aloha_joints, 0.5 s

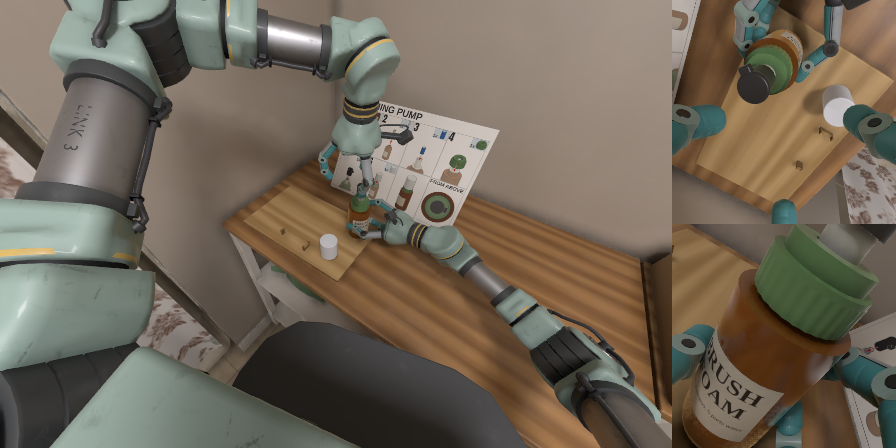R joints 49 16 -64 75 -75 28 -163, 595 127 862, 31 93 -19, 95 -32 0, 52, tips 0 -54 148, 20 14 148, -18 15 148. L joints 120 26 -116 94 -101 94 -103, 540 151 1029, 12 9 -99, -71 -69 -15, 82, tips 0 49 147, 42 -24 147, -42 -24 147. Torso joints 332. Base. Head 20 47. Camera 102 27 1366, 64 23 -74, 34 -94 0
[2.088, 0.451, -2.022, 1.645, -1.765, 1.639, -1.796, 0.58, 0.000, 0.049, 0.147, 0.042, -0.024, 0.147, -0.042, -0.024, 0.147, 0.857, 0.277, -1.120, 1.305, -1.307, 0.486, -2.837, 0.37, 0.000, -0.054, 0.148, 0.020, 0.014, 0.148, -0.018, 0.015, 0.148, 0.332, 0.000, 0.000, 0.000, 0.350, 0.821]

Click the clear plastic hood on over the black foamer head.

[2.099, 0.502, -2.173, 2.216, -2.232, 1.561, -1.333, 0.59, 0.000, 0.049, 0.146, 0.043, -0.024, 0.147, -0.043, -0.025, 0.147, 0.856, 0.274, -1.116, 1.298, -1.304, 0.491, -2.845, 0.26, 0.000, -0.030, 0.145, 0.016, 0.000, 0.144, -0.016, 0.001, 0.145, 0.332, 0.000, 0.000, 0.000, 0.350, 0.821]
